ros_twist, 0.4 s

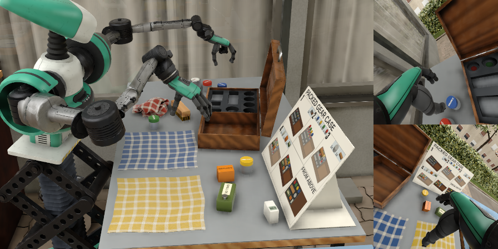R 483 7 1045, 0 0 -100, 100 0 0, 96, tips 15 -12 123, 21 106 124, 4 106 125, -13 107 122, -28 104 102. L 507 676 987, 8 4 -100, -89 -45 -9, 59, tips 14 -10 124, 24 -84 125, 7 -84 125, -10 -41 66, -21 -39 60. Base. Camera 756 -1311 1702, -19 87 -46, 98 20 -3

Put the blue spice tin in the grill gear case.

right_twist: {linear: {x: 0.000, y: 0.000, z: 0.000}, angular: {x: 0.00, y: 0.00, z: 0.00}}
right_gripper: {position: 0.096}
right_thumb: {thumb_x: 0.000, thumb_y: 0.000, thumb_z: 0.000}
right_index: {index_x: 0.000, index_y: 0.000, index_z: 0.000}
right_middle: {middle_x: 0.000, middle_y: 0.000, middle_z: 0.000}
right_ring: {ring_x: 0.000, ring_y: 0.000, ring_z: 0.000}
right_little: {little_x: 0.000, little_y: 0.000, little_z: 0.000}
left_twist: {linear: {x: -0.016, y: 0.038, z: -0.128}, angular: {x: 0.01, y: 0.03, z: 0.01}}
left_gripper: {position: 0.063}
left_thumb: {thumb_x: 0.000, thumb_y: 0.004, thumb_z: 0.000}
left_index: {index_x: 0.000, index_y: -0.004, index_z: 0.000}
left_middle: {middle_x: -0.002, middle_y: -0.007, middle_z: 0.000}
left_ring: {ring_x: 0.000, ring_y: 0.000, ring_z: 0.000}
left_little: {little_x: 0.000, little_y: 0.000, little_z: 0.000}
cmd_vel: {linear: {x: 0.000, y: 0.000}, angular: {z: 0.000}}
